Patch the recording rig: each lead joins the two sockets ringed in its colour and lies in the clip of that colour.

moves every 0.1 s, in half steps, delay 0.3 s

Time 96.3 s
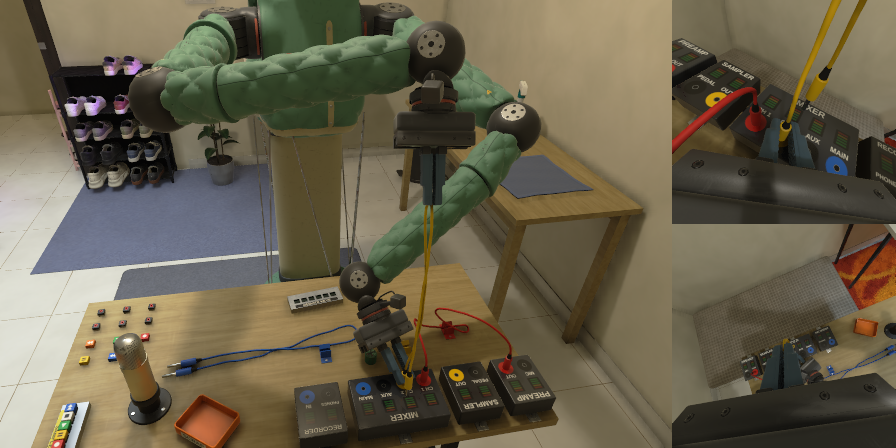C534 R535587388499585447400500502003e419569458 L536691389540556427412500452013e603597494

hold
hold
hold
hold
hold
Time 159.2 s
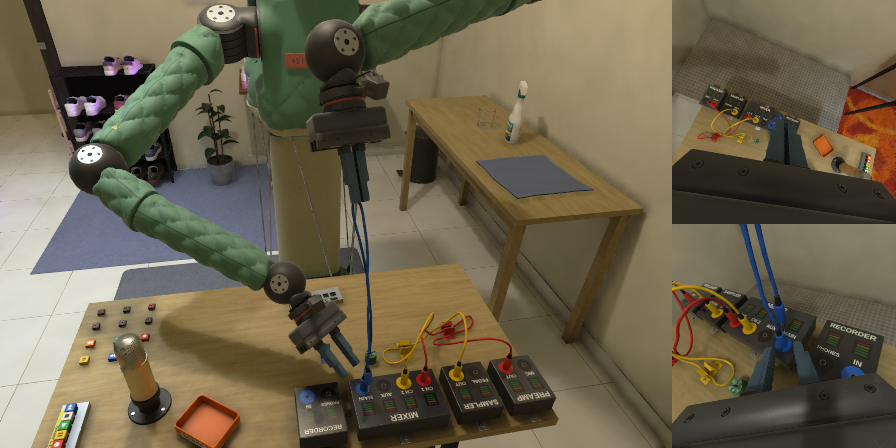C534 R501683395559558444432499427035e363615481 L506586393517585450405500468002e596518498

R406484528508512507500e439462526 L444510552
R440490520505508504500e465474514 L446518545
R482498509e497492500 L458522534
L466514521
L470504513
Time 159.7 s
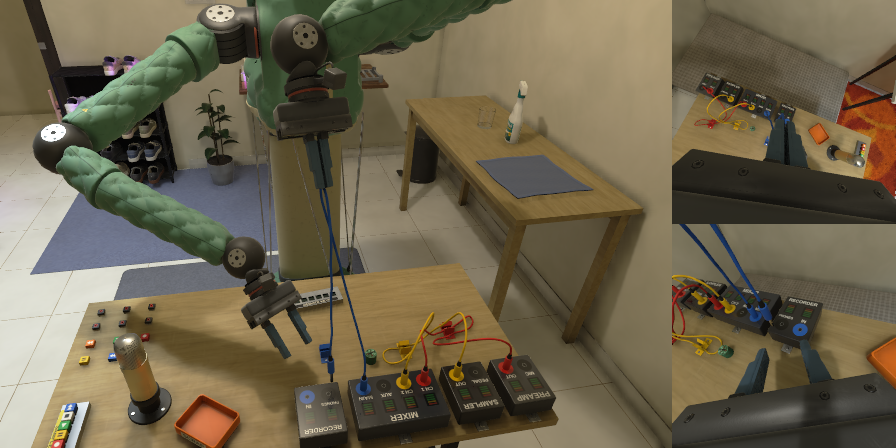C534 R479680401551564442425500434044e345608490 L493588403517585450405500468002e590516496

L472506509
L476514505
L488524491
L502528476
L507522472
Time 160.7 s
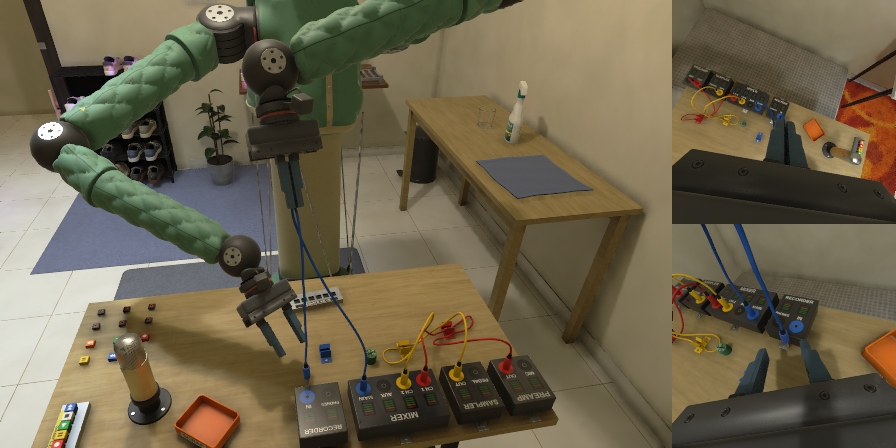C534 R479680401551564443425500434044e345608490 L485595399517585450405500468002e581520491

L506502488
hold
L502500503
hold
hold
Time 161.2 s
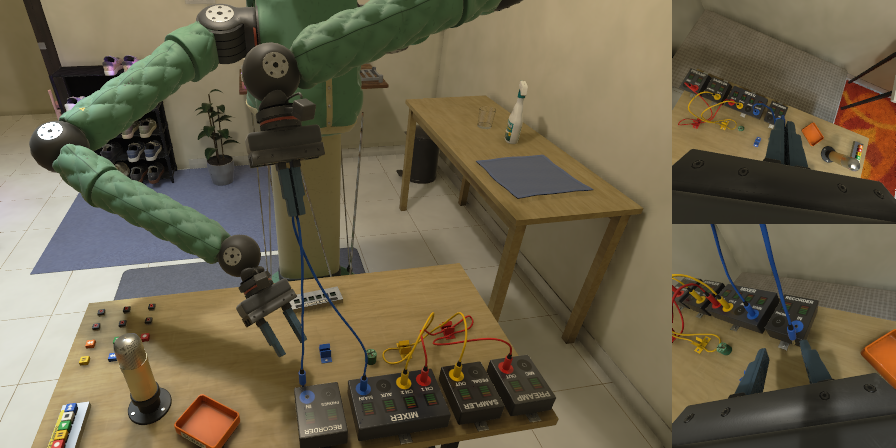C534 R479680401551564443425500434044e345608490 L485596394517585450405500468002e580521490

hold
hold
hold
hold
hold
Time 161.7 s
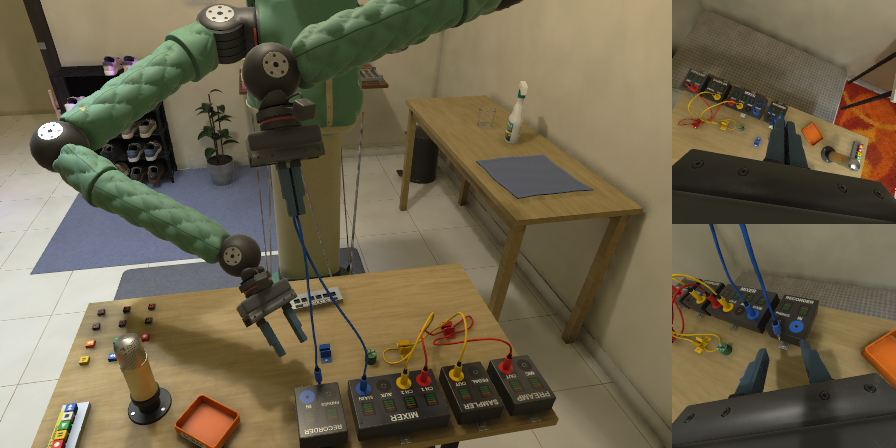C534 R479680401551564443425500434044e345608490 L485595394517585450405500468002e580521490

hold
hold
hold
hold
hold
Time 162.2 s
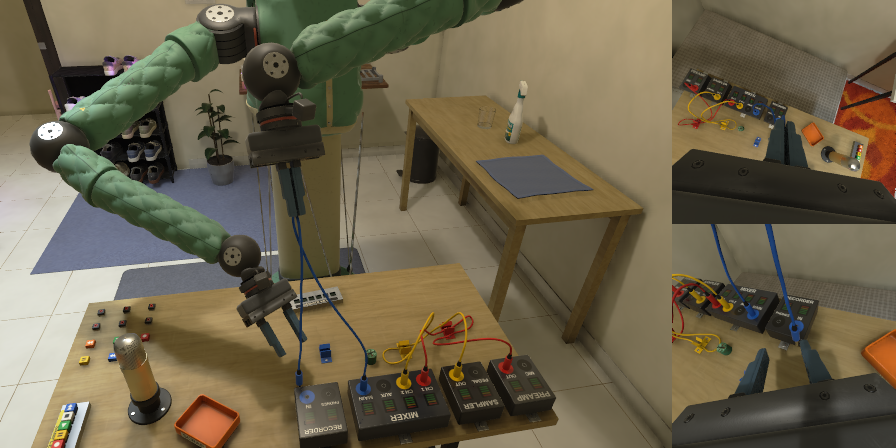C534 R479680401551564443425500434044e345608490 L485595394517585450405500468002e580521490

hold
hold
hold
hold
hold
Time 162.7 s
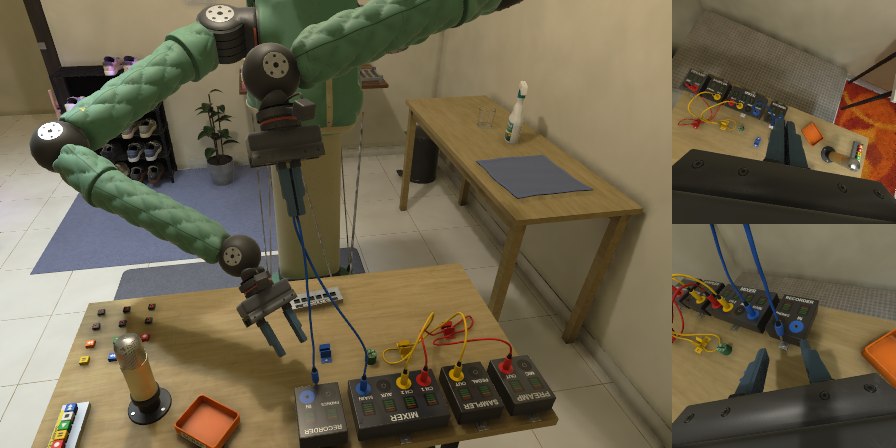C534 R479680401551564443425500434044e345608490 L485595394517585450405500468002e580521490

hold
hold
hold
hold
hold
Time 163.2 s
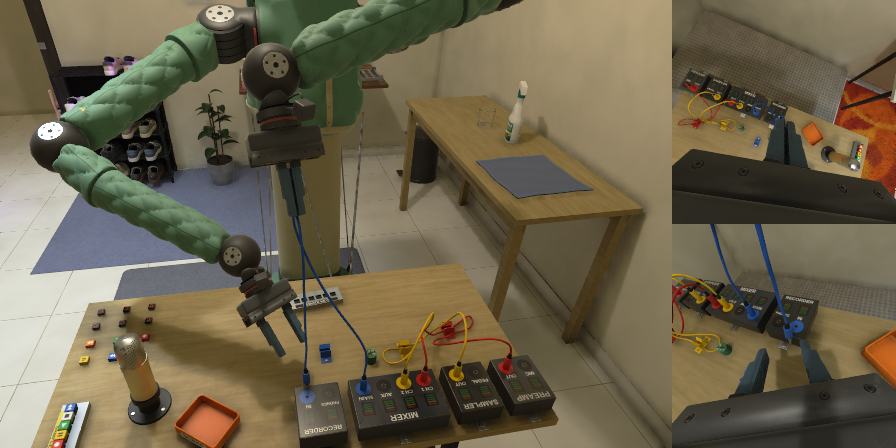C534 R479680401551564443425500434044e345608490 L485595394517585450405500468002e580521490

hold
hold
hold
hold
hold
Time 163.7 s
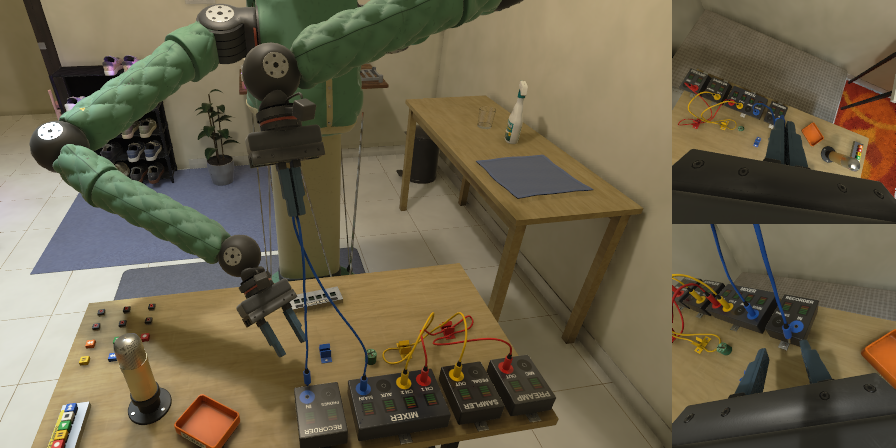C534 R479680401551564443425500434044e345608490 L485595394517585450405500468002e580521490

hold
hold
hold
hold
hold
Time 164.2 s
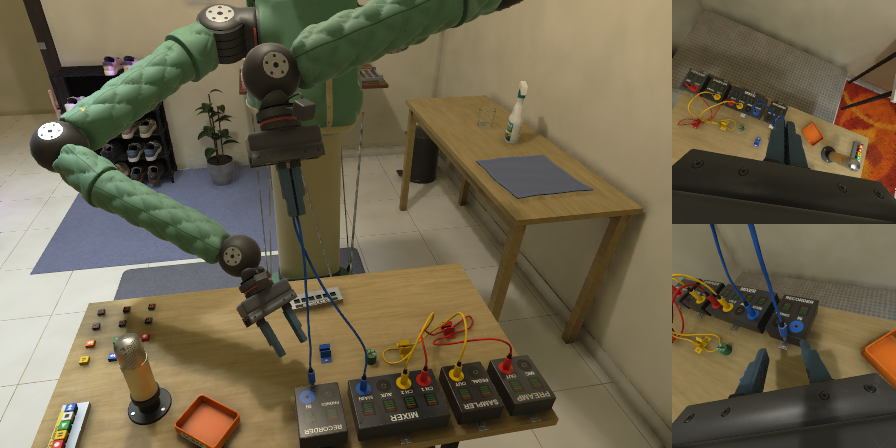C534 R479680401551564443425500434044e345608490 L485595394517585450405500468002e580521490

hold
hold
hold
hold
hold
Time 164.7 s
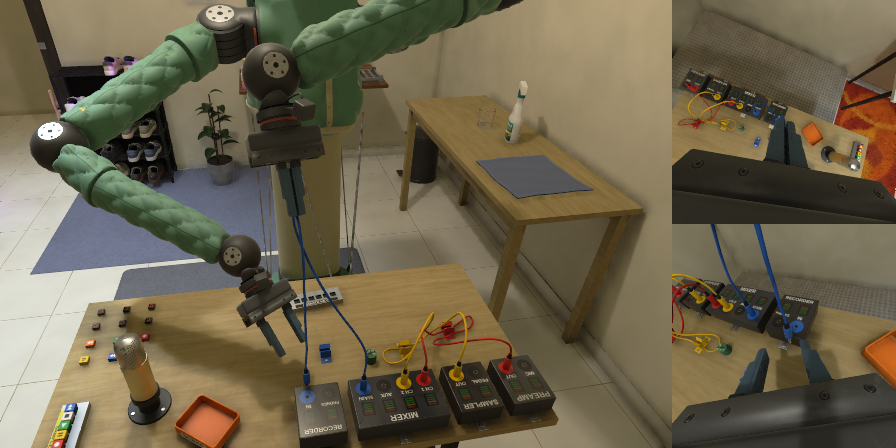C534 R479680401551564443425500434044e345608490 L485595394517585450405500468002e580521490

R511520482498500494493
R520536463497500490492
R526538461497500490500
R526524468
R526518475e545508474
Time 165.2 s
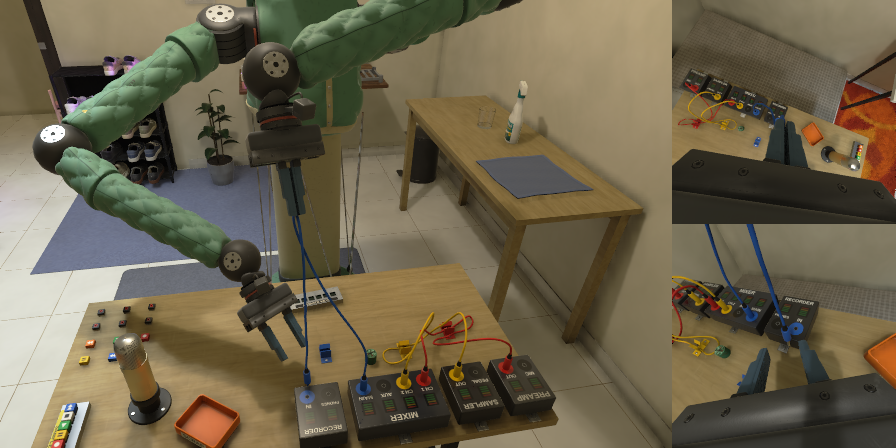C534 R481684396554561442425503433036e348612489 L485595394517585450405500468002e580521490

R523514478e541500474
R516508488e532496479
hold
hold
R501500502500500500464
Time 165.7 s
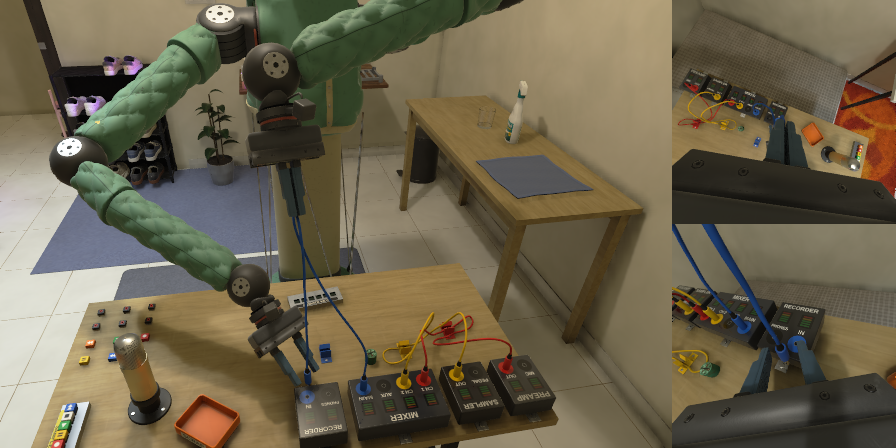C534 R487689389555560442425504434036e355615486 L485595394517585450405500468002e580521490

hold
R502500503
hold
hold
hold
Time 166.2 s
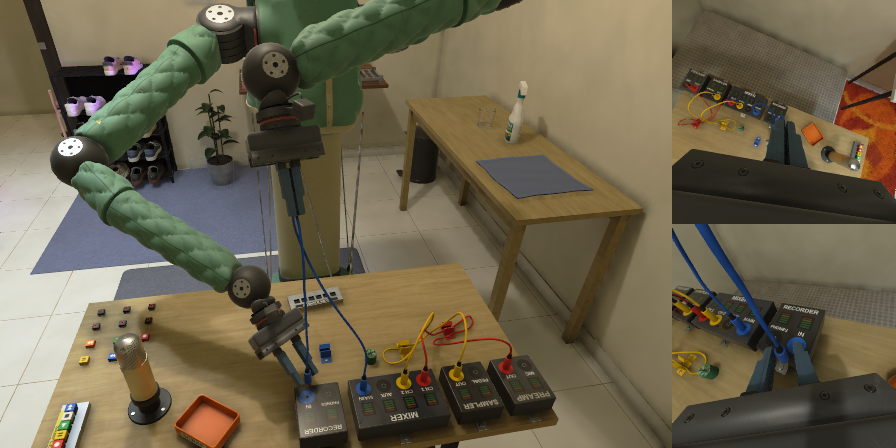C534 R487689389555560442425504434013e356615486 L485595394517585450405500468002e580521490

R502498503
R502484503498500501500 L502498499
R502470503497500502500 L500496493
R502462503495500504500 L498496491
R503464500495500504500 L498496491
R505476486e516478481 L500496493
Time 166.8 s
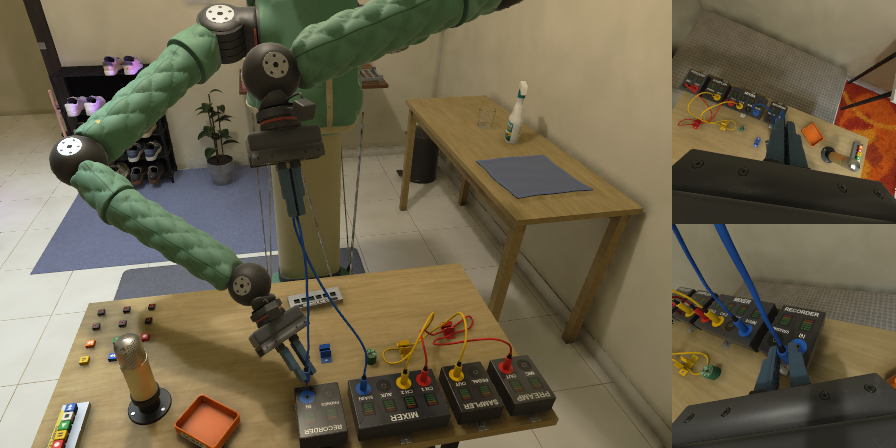C534 R487685389555559441425503434013e355614486 L485595393517585450405500468002e579521490

R505492474e526480475 L500496493
R507504470e532488476 L498496491
R506510475e530494480 L498494491
R503506488e522496486
Re514494489
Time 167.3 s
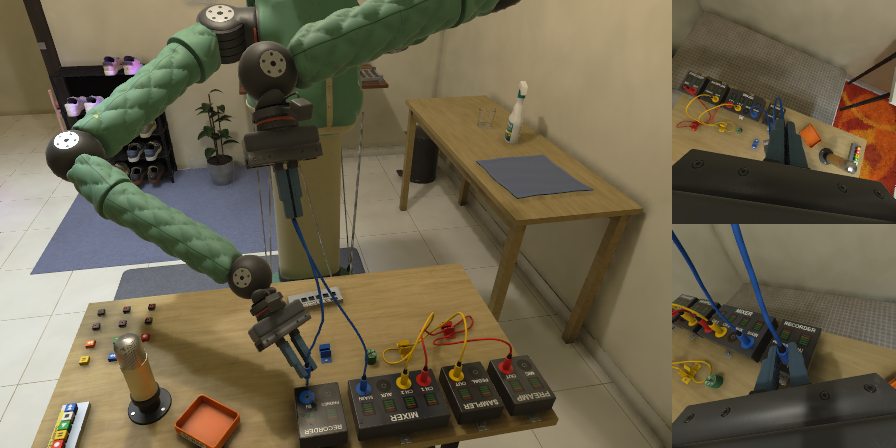C534 R488681383554559440425500433013e357610483 L484594390517585450405500468002e577521489

hold
hold
hold
hold
hold
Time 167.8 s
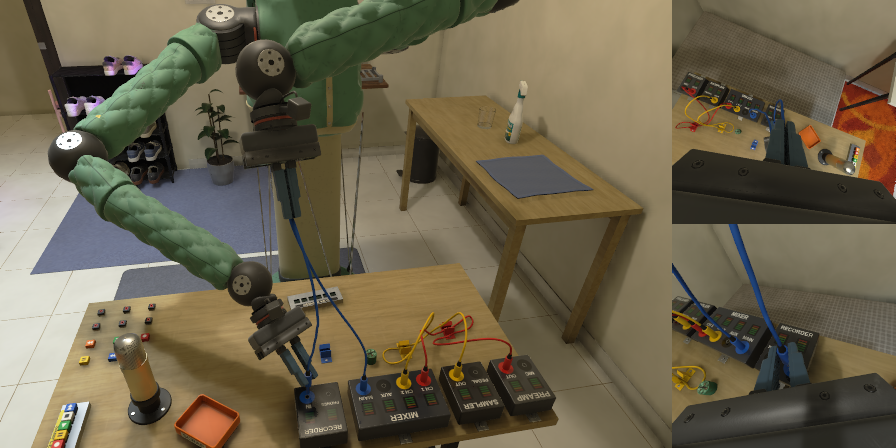C534 R488681382554559440425500434013e358610482 L484593389517585450405500468002e577521489

R502502503
L502500503
R502502503497500500500 L502502503
R500506503494500495500 L502510503
R495512504490500493500 L502518503
R495516504 L502520503
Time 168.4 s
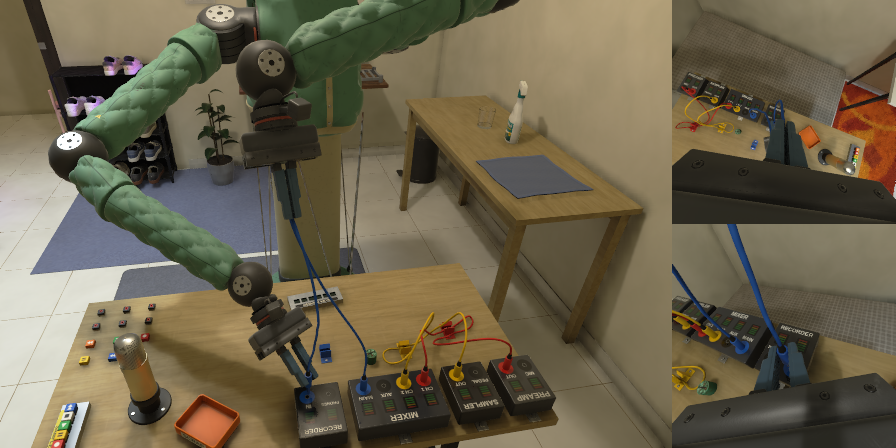C534 R488681382554558439425500433013e358611482 L484594389517585450405500468002e577522489

R500516503 L501518502
L502512503
R504506502
R502500503
R502500503499500498500
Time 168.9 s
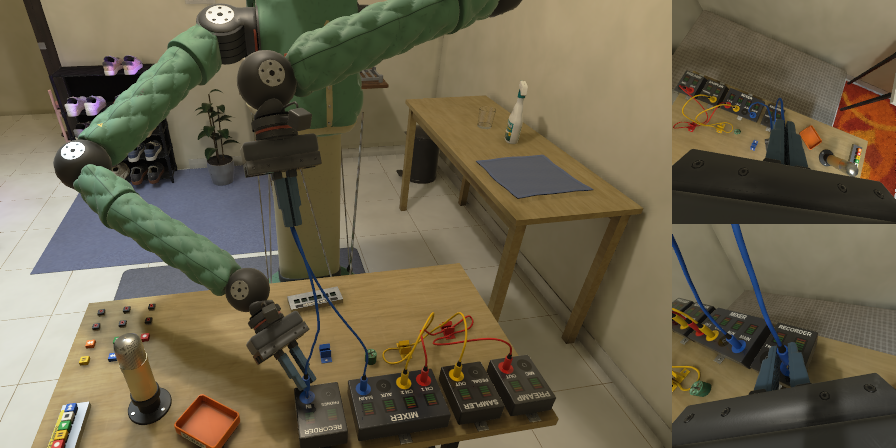C534 R487684382556554437425499433013e357618486 L484598389517585450405500468002e577524488

hold
hold
hold
R502512503 L502506503
R502524503 L502514503
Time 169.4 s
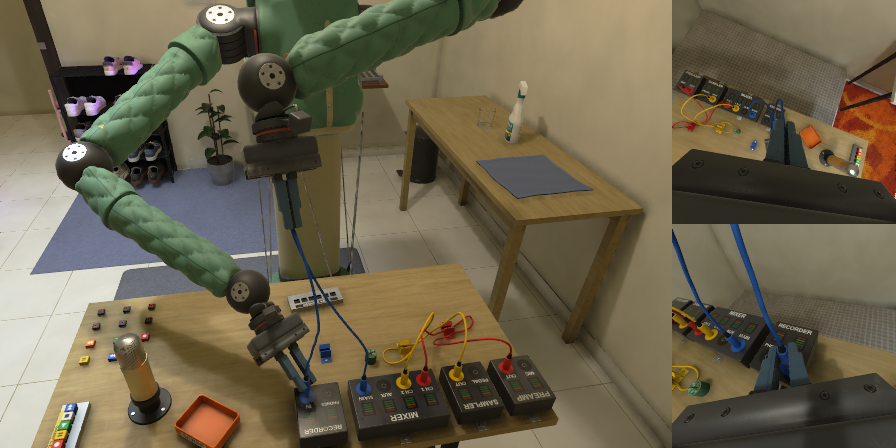C534 R487685382556553437425500434013e357618486 L484598389517585450405500468002e577524488

R502530503e520524500 L502518503
R502534503e521530502 L501518502
R501536502e521530502 L501518502
R501544502e524530502 L503518500
R501536502 L503512500
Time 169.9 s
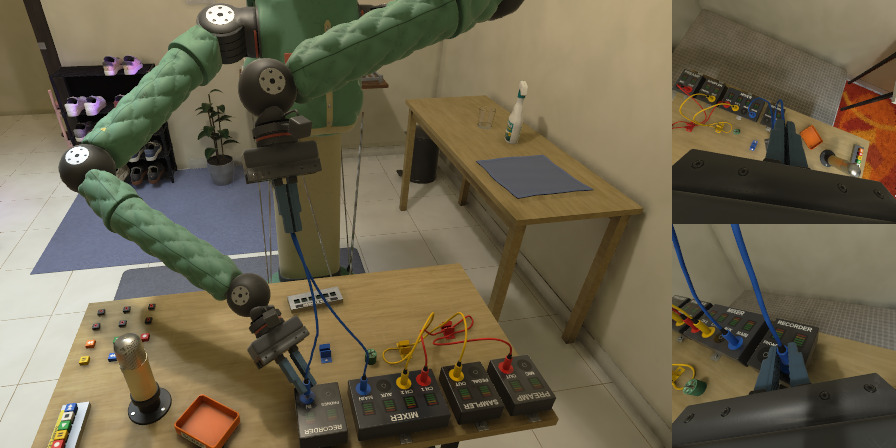C534 R487688382556553436425499433013e358623488 L484601389517585450405500468002e577525488

R502524503
R502516503
R502506503e511498492
R502502503e511498492
Re510494490
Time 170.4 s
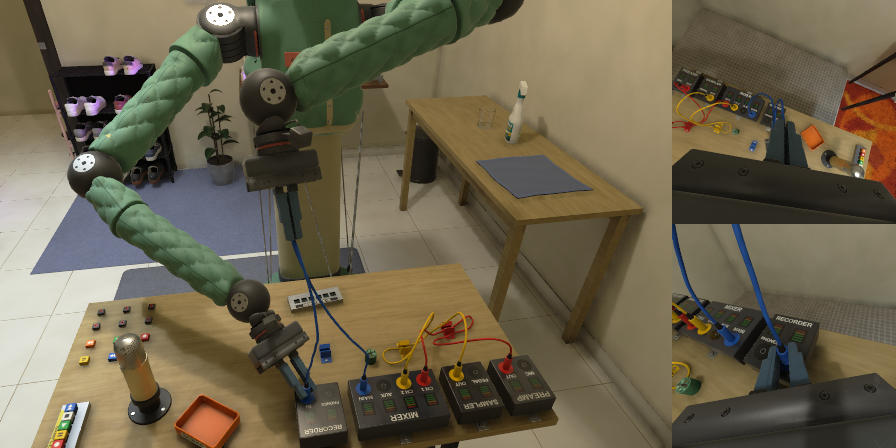C534 R487690382557552436425500433013e359627490 L484604389517585450405500468002e576527487

hold
hold
hold
hold
R502502503501500502510
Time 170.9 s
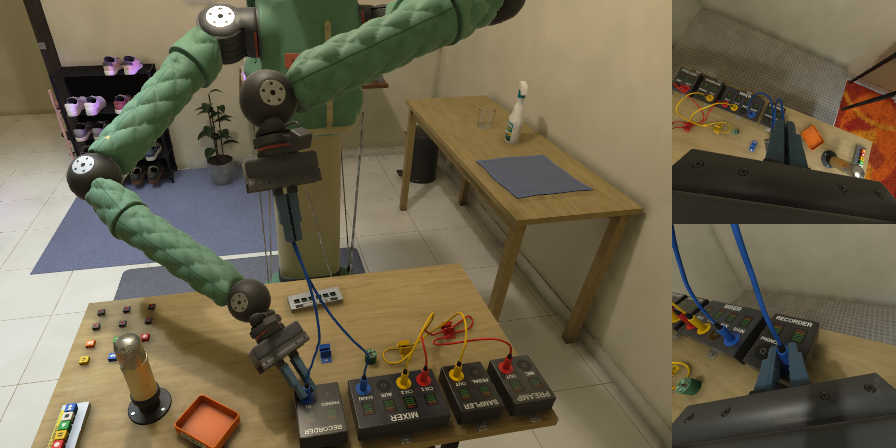C534 R487691382556553437425500433013e359627490 L484603389517585450405500468002e577526487

R499498506
R486488521
R472474539
R466466545501500502500
R472464546502500503500 L500502507500502500500
R482464543508500507500 L507526520500514500500
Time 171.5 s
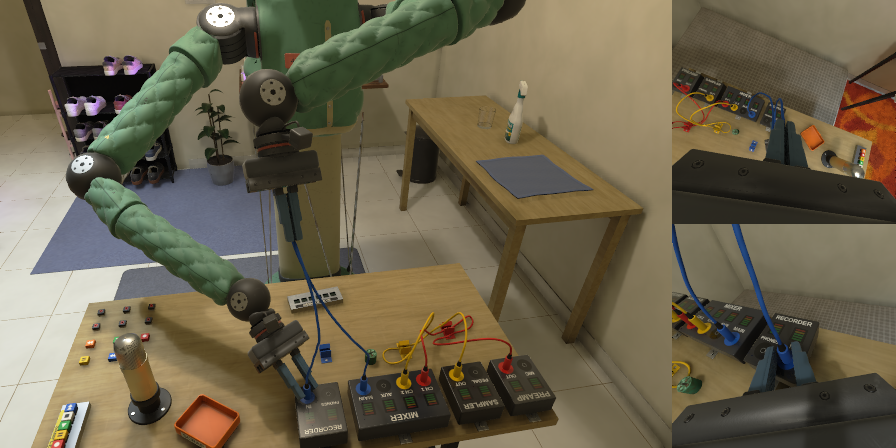C534 R484688385556554437425499434023e354626492 L484604389517585450405500468002e577526487

R491460542512500509500e481444484 L512554533500528500500
R500456543512500509500e486440481 L516566541498536501500
R496458545511498512500e486446485 L515566544498538501500
R496466551512498513500e489454488 L511562544500536500500
R495476556514500512493e493464490 L508562547500536500500
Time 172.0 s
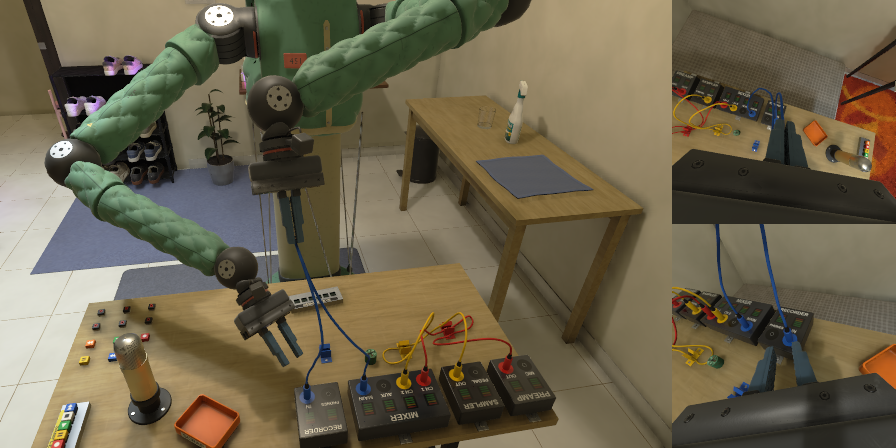C534 R479677397552561440425500434023e345616494 L486613395508585447401500485002e585530489

R495492556513500510500e497476492 L508560544501536502500
R500502553512498509489 L511562542501536502500
R504514552512498509500 L516566538500538500500e535540506
R506522551510500510497 L518566531500536500500
R504526549510500510500 L519562526500536500500
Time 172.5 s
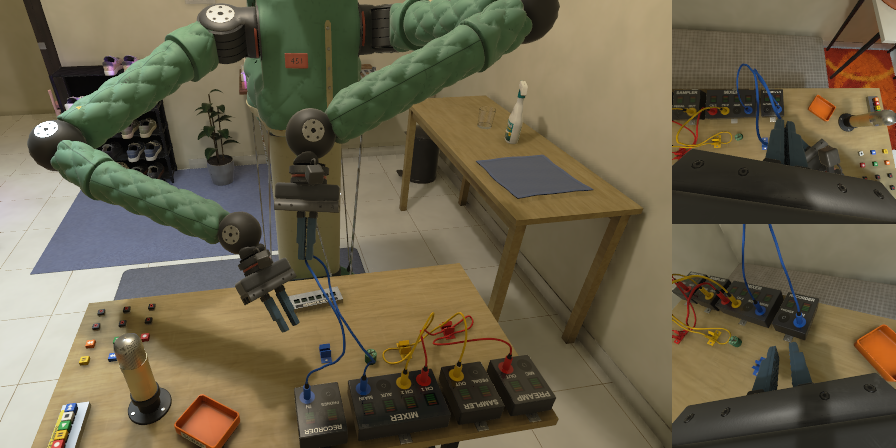C534 R477671410547571448425500433011e341608493 L488627405491585447401500516002e599539492

R503526548509500508494 L520560520500536500500
R502526549509500508500 L519556516502538499500e517536502
R502524546508500507500 L518552511502536499500e511526502
R502514529505500504500 L519550506501536502500e511530502
L522552503503536500500e511534502
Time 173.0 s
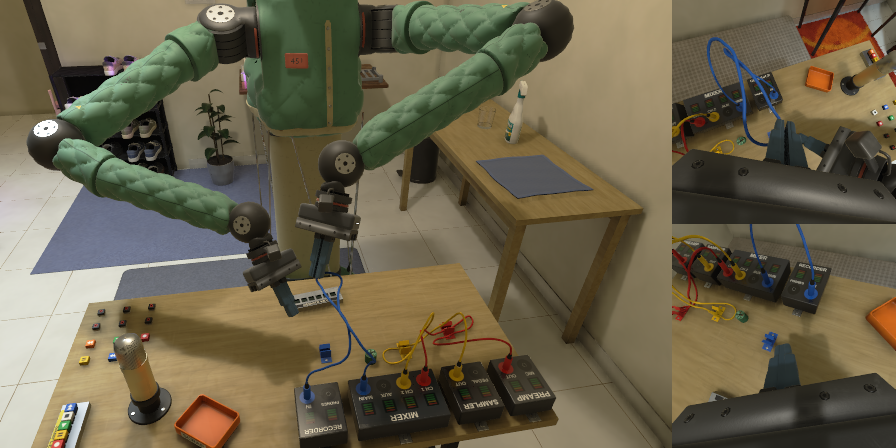C534 R478677422541579455426500433000e341609494 L492645412475585454413501549002e608548495

L526550501502536499500e507536500
L523550498500536500500
R502502503 L524550495500536500500
L526552495500536497500
L528552497500536497500
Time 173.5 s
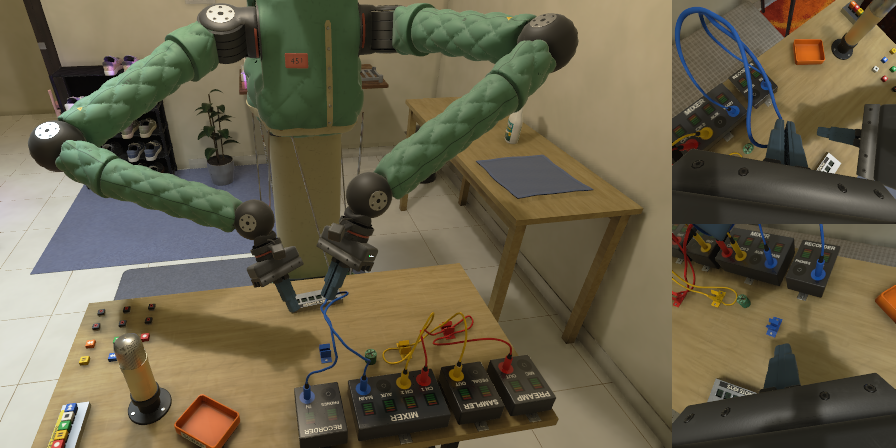C534 R478680427539582457426500433000e341609494 L498658412461586466434500575002e613556496

R501500502 L526554495500538500500
L526554495500538500500
L523552498499536498500
L515556504499534498500
L504558509499530498500
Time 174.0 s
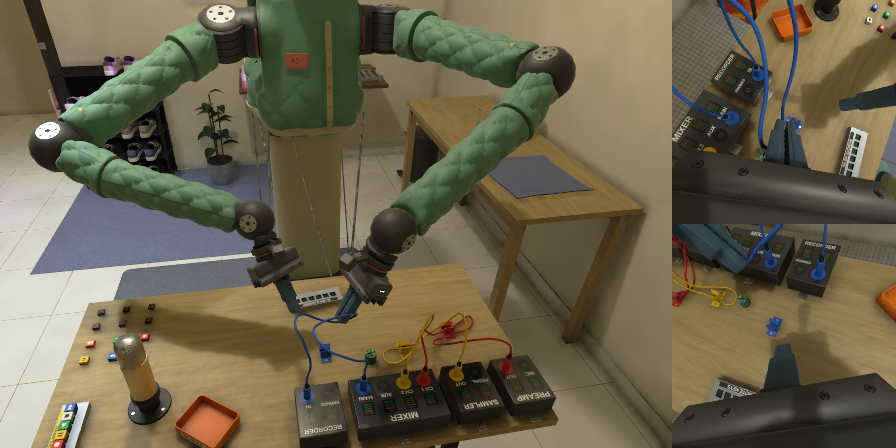C534 R478680427539582457426500433000e341609494 L504673410453586482464499593002e616575498

L494552522499526498500
L486540538499522496500
L482526546499518496500e480516490
L482518546499516496500e483508490
L492510529500510497500
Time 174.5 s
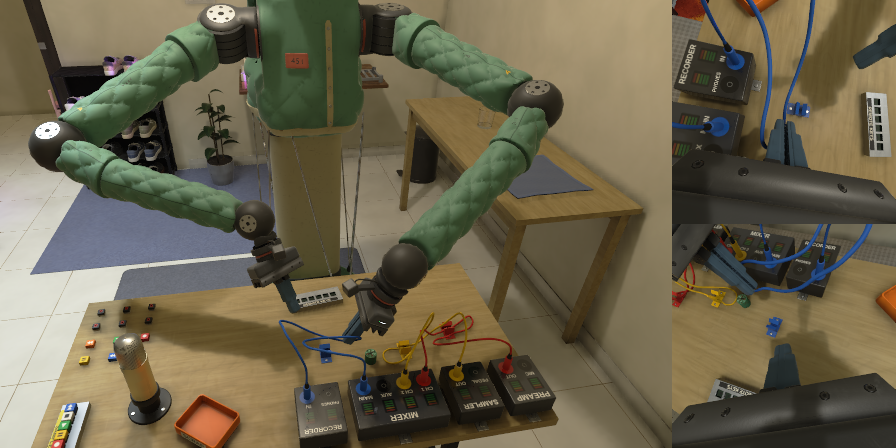C534 R478680427539582457426500433000e341609494 L505688414451587497494500600002e614589498

hold
L502500503
hold
hold
L501500502
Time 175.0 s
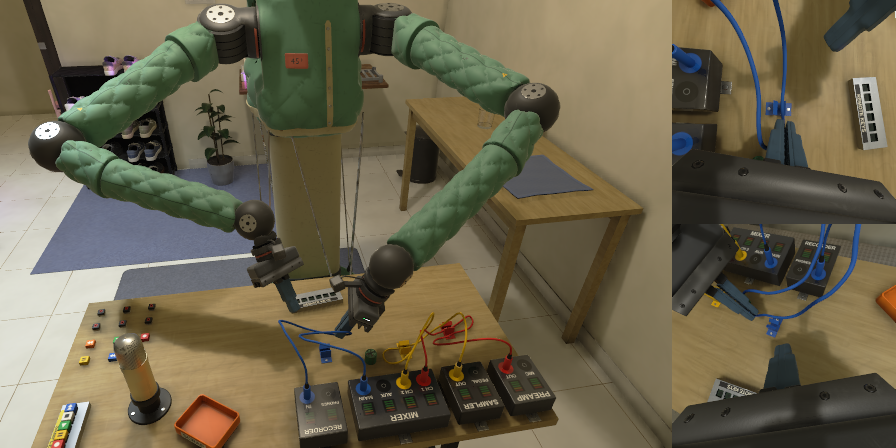C534 R478680427539582457426500433000e341610494 L503691420453588501502500600002e613588498

R503500500
R516498481e528494477 L501502502
R531496462 L501504502500498500500
R538494451 L501504502
R537496452 L501506502500498500500
R533504458 L500504503500496500500
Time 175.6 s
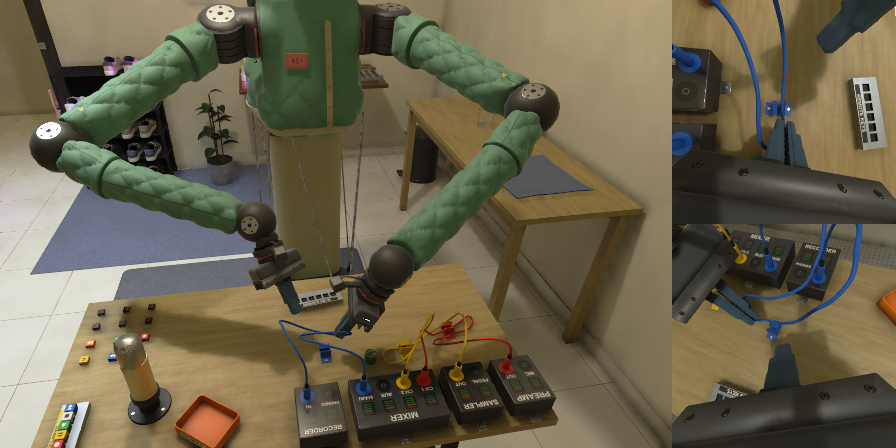C534 R481679423539582457426500433000e345609490 L503691420453588501501500600002e613589498

R528516467 L501504504
R517528482e536510481 L501504504
R508538494 L500508503
R501540502 L500514503
R501542504 L501516502
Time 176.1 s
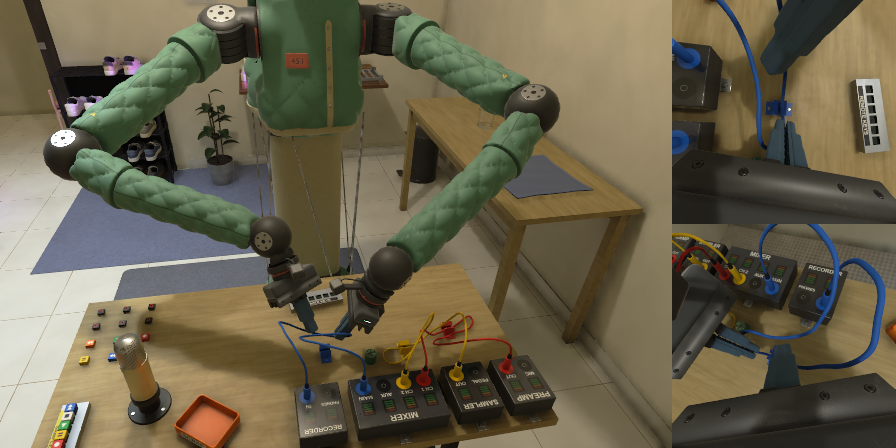C534 R489682412539582458426500433000e354611485 L503692420453588500499499600002e613589498

R501542504 L501516502
R501542504 L501516502
R501542504 L501518504
R502540506e519514496 L502518503
R500534507 L501518502
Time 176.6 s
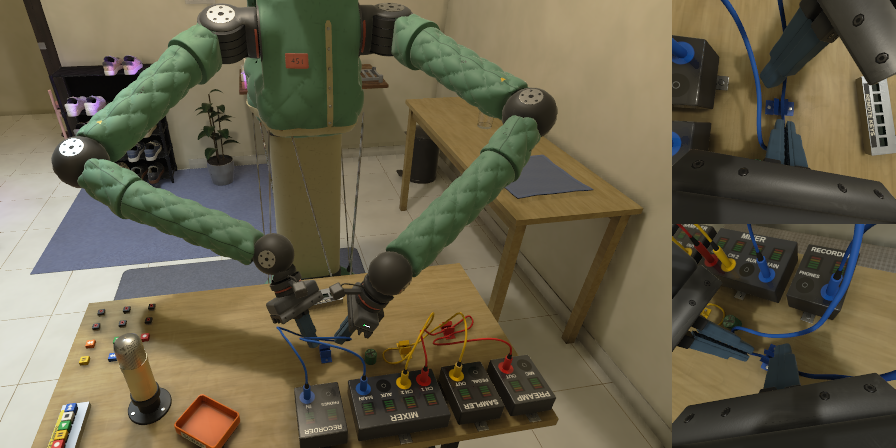C534 R489693412539582457426500433000e356617486 L502696420453588500499499600002e612592498

R500526507 L500518503498498501500
R500524510 L501520504
R500520510 L501520504
R498516514 L500516510
R498506514 L502510516
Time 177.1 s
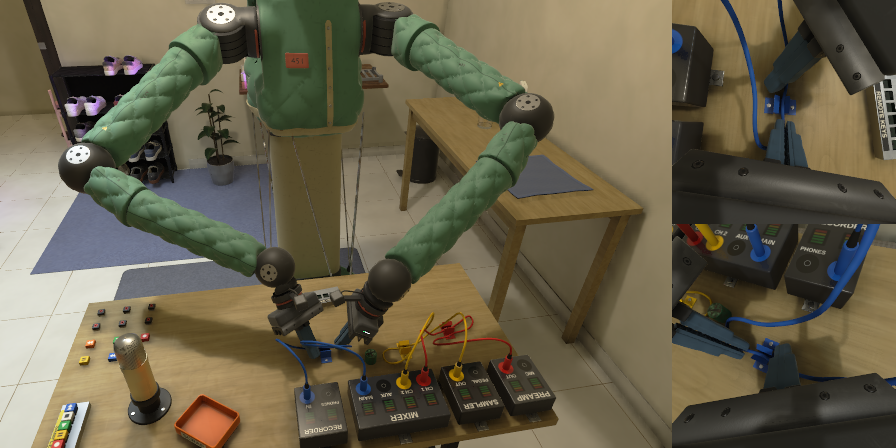C534 R489702413539582457426500433000e358620487 L502701420453588499498500600002e611595498

R500490510 L502504513
R499474506
R499464506
R493462510e496474491 L505500504
R482458526
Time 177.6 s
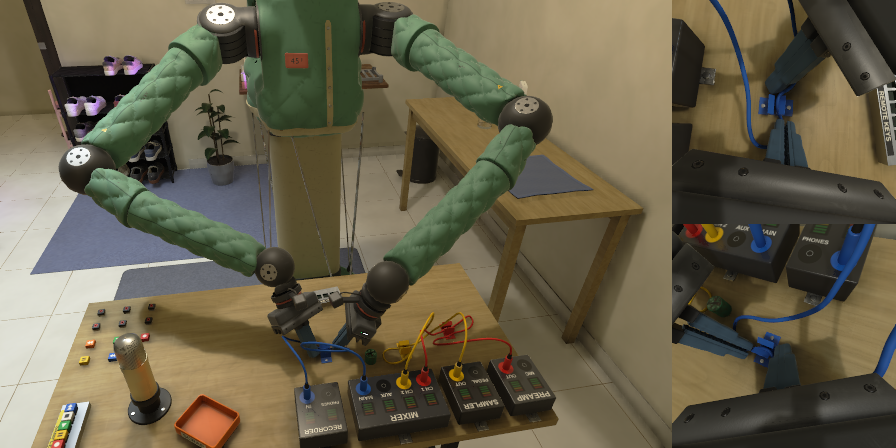C534 R489701415539582457426500433000e356621488 L502703422452588499498500600002e611596498

R467454540
R460452547
R464456545
R482476529
hold
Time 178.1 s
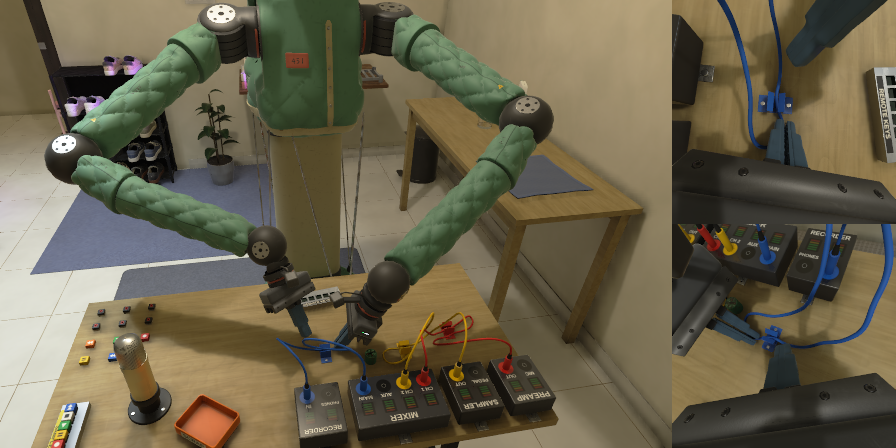C534 R482689423539582457426500433000e347614491 L502703422453588499498500600002e611596498

R503502500
hold
hold
hold
R498500504 L500498503
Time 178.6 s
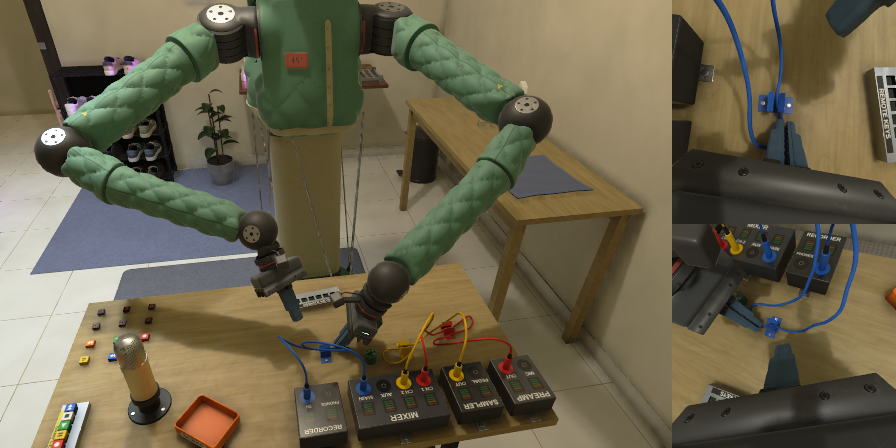C534 R480685426539582457426500433000e344612493 L502703422453588499498500600002e611596498

R498500504 L500498503
hold
hold
hold
L500502503500502487500
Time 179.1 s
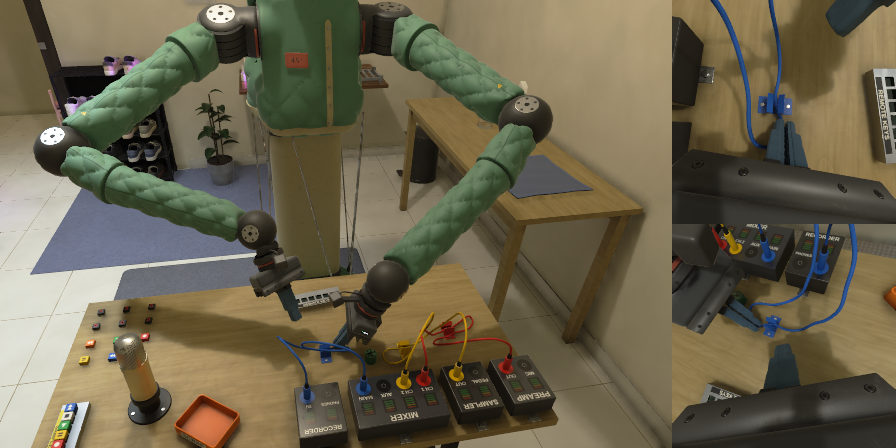C534 R479685426539582457426500433000e343612494 L502703422453588499498500600002e611595498

L498502501500502477500
L497500500500502473500
L501502502500502473500e448466467
L501502502501504474500
L501502502500504477500
L501500502499502486500
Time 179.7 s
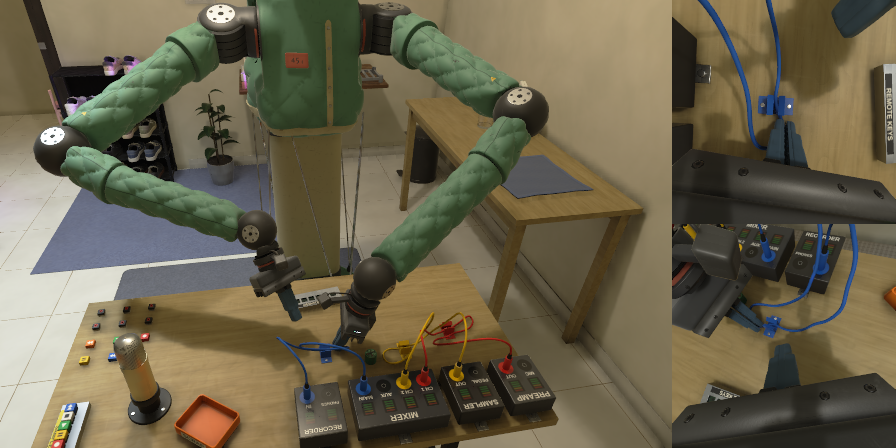C534 R479685426539582457426500433000e343612494 L502703422470595500500500600002e603587492

L501500502500500493510
R502500503 L502500503499500498505
L502500503500500500505
L501500502
L498500501500500500512
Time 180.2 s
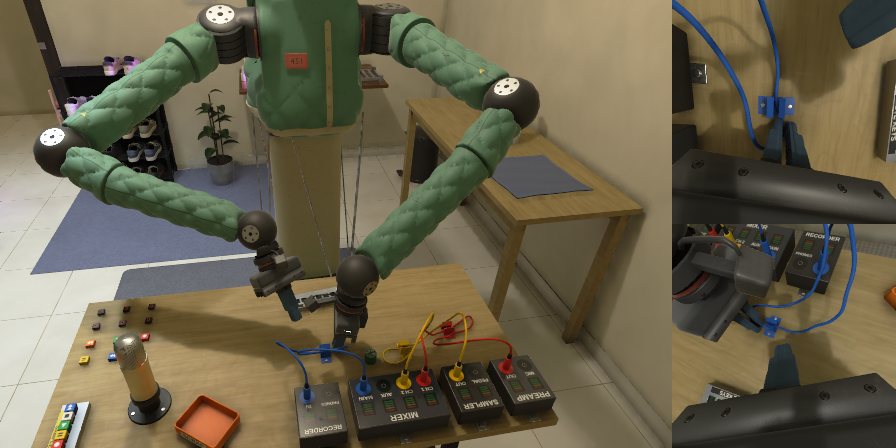C534 R479685426539582457426500433000e343612493 L502704422481598500502500600012e597582488

hold
L502498503
L502488503
L502474503
L503460508500498503500e510484503
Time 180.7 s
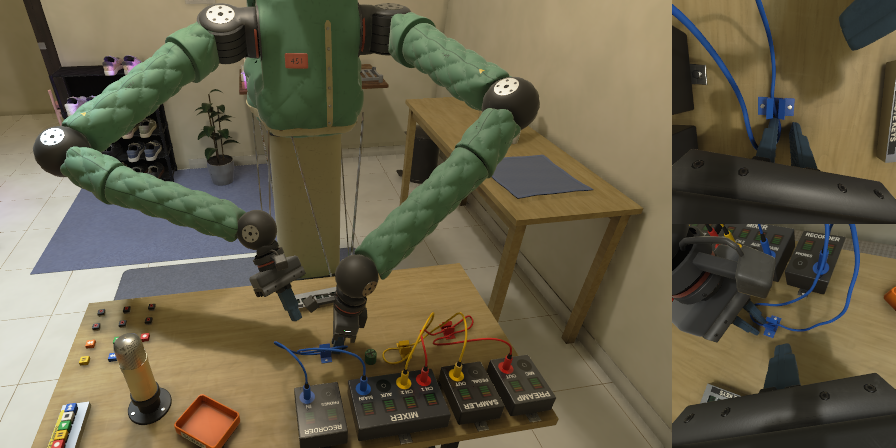C534 R479685426539582457426500433000e343612493 L501703422481598501501500600017e597582488

L505452514499496508500e520478507
L505448526499490516500e542486519
L502444536500486523500e556496528
L502444543499484526500
L502446539499484526500
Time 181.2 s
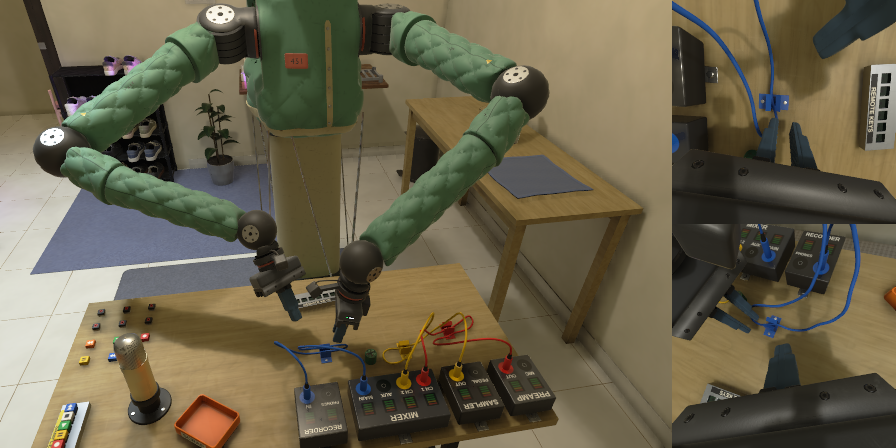C534 R479685426539582457426500433000e343612493 L502692425476597499498500600017e604575491

L501466524498490517500
L500488510
hold
hold
hold
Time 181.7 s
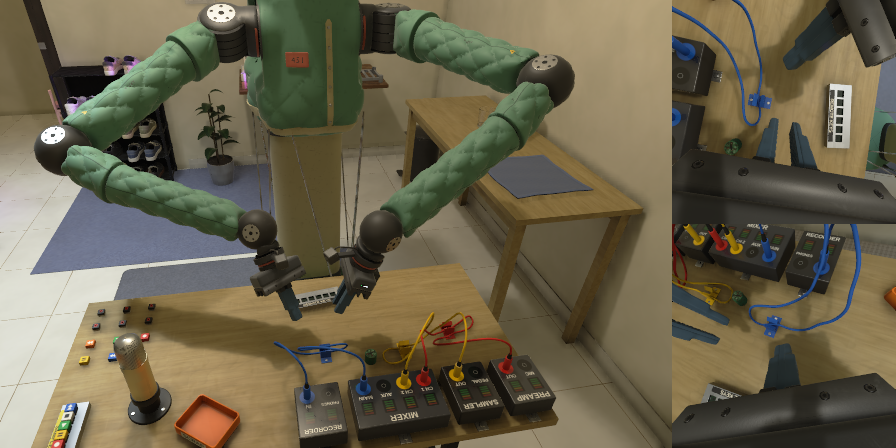C534 R479685426539582457426500433000e343612494 L502682432460591494487501599017e617573498

hold
L505502504
hold
hold
L501502502
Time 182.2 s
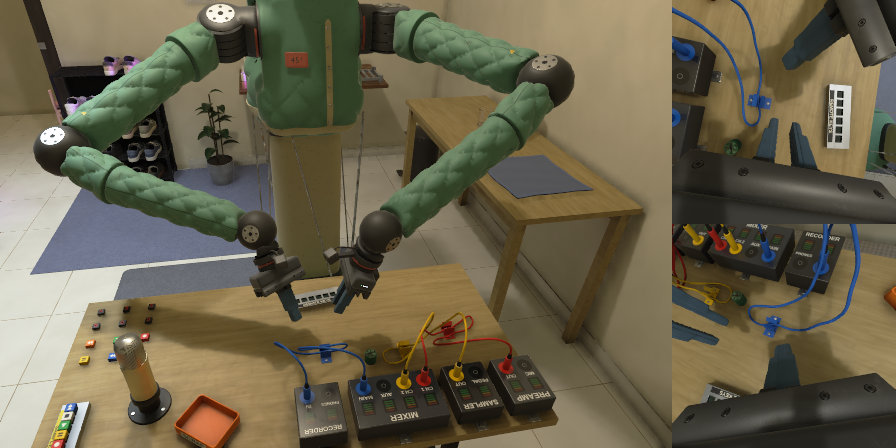C534 R479685426539582457426500433000e343612493 L502682432460591494487500599017e617573499

hold
hold
R482478516501504502512 L508482514500486503500
R462458529502508503524 L514466525501472504500
R455448536501510502500e465470516 L516458531498466504500
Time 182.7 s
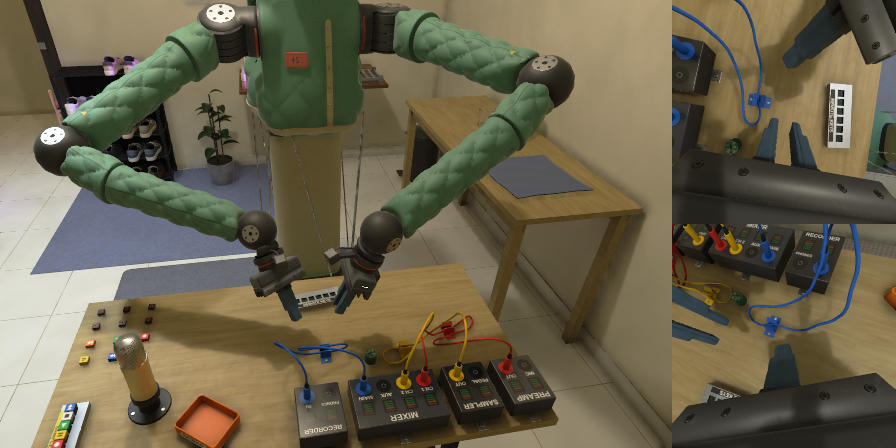C534 R479685426539582457426500433000e343612493 L502682432460591495487500599017e617574499

R455450536501510502526e465468516 L516460531498466504505e521462514
R454450532502510503500e466468518 L522466526498466504500e520464517
R456452531504510502512e467468520 L527470522498466504511
R458456531503510500500 L534478525500466503500
R457452532501510502512 L538480527500466503506
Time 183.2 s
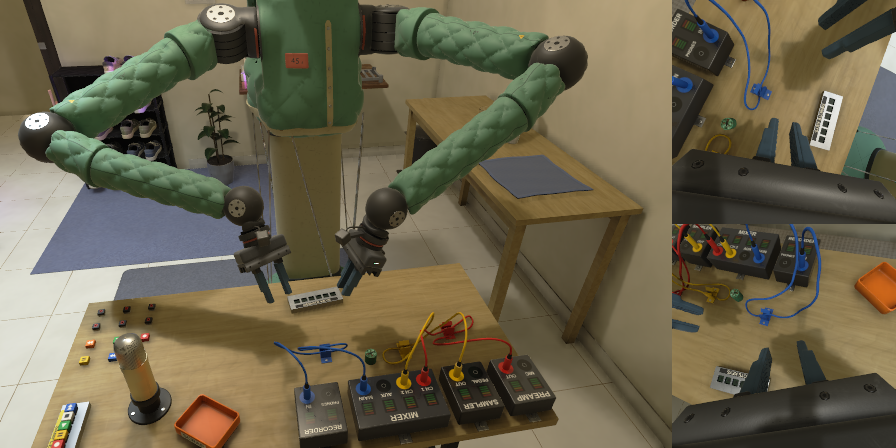C534 R467672434533583455420500440036e332604500 L506672439460590481459501591022e625562504

R455450534502510503500 L542482526498466504500
R457454532502510503500 L545482526498466504507e538504534
R476472521 L545482526497466502500
R493492508 L544484525497466502506
R501502502 L544486525497466502500
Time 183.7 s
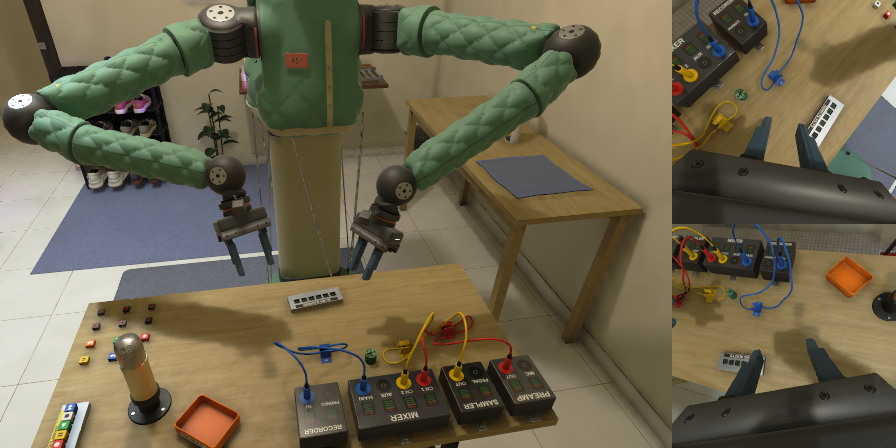C534 R455659442528585454415500448060e321597508 L517666445465588468432500573041e636561514

L545484524497466502506
L545484526497466502500e531510534
L544484529497466502507e527510532
L543482528496466501500e526510531
L541484524496468501500e519512526
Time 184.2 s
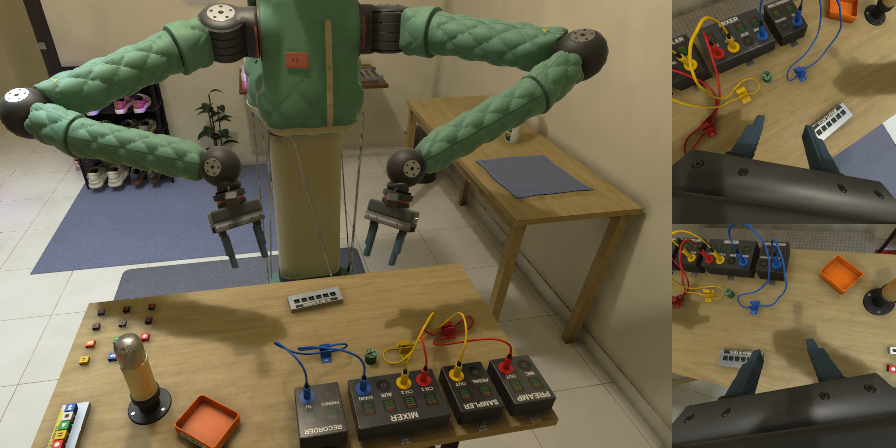C534 R454658443527585454414500448060e320596509 L530661452477586454411500545060e647565525

L525492514497482500500e508502511
hold
L501502502500498500500
L500502503
hold
